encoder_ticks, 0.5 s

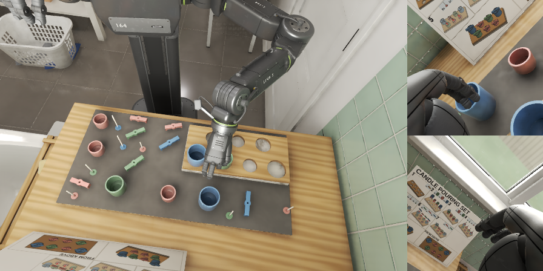R joints 162 5 -126 72 123 -81 62, 492 -25 508, 10 -6 -99, 97 -23 11, 81, tips 13 -10 103, 18 89 104, 3 90 105, -11 90 102, -24 88 86. L joints 82 57 -83 104 64 -60 38, 572 220 106, 0 0 -100, -96 26 0, 63, tips 13 -1 104, 20 -77 105, 5 -77 105, -8 -34 54, -18 -32 48. Torso joints 705. Base. Camera 822 157 713, -48 7 -87, 3 100 6
3887,2104,619,2863,3446,1126,2749,81,13,-10,103,18,89,104,3,90,105,-11,90,102,-24,88,86,2976,2694,1105,3236,2775,1362,2476,63,13,-1,104,20,-77,105,5,-77,105,-8,-34,54,-18,-32,48,705,0,0,2048

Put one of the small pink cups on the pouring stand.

3888,2104,620,2864,3447,1125,2750,81,13,-10,103,18,89,104,3,89,105,-11,90,102,-24,88,86,2979,2425,1074,3016,2710,1359,2544,63,13,-1,105,20,-76,105,5,-77,105,-8,-35,55,-18,-32,50,705,0,0,2048
